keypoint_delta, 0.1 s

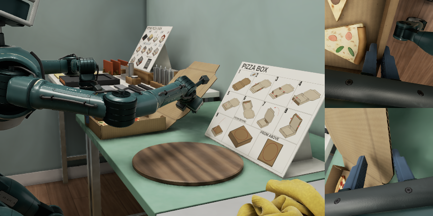R 98 302 1363, 12 49 87, 79 48 -38, 44. L -281 362 1388, 2 100 0, -92 2 -40, 9. Base. Camera 1198, 0 22 98, 100 0 0

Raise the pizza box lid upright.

R481471485473519488481495510 L502500500503500503487501496
